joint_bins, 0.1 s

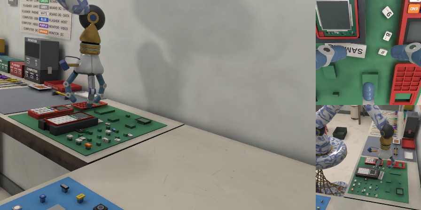R joints -21 41 -49 102 36 55 -98, 511 -118 904, -1 -1 -100, 57 82 -1, 64, tips 0 -40 142, 35 20 141, -35 20 142. Torso joints 520. Base. Camera -83 -678 1122, 86 45 -24, 49 -86 13

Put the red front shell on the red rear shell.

126 137 127 114 131 136 135 113 128 128 128 128 128 128 128 128 128 128 128 128 128
